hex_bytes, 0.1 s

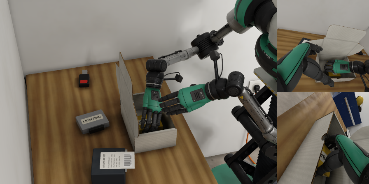R 28 1107 1237, -33 94 -9, 20 -2 -98, 93, tips 15 -8 124, 22 100 125, 4 101 125, -12 95 121, -28 93 108. L 119 892 1129, -33 65 68, 89 -3 45, 96, tips 15 12 123, 21 -106 124, 4 -106 125, -13 -107 122, -28 -104 102. Base. Camera 1133, -1 61 79, 100 1 0

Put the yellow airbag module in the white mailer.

8008008008008008002CD8017337F380D8737F380085A8007FC8207FD800800800800800800800800800000800800800800800800800800800800800800800800800800800800
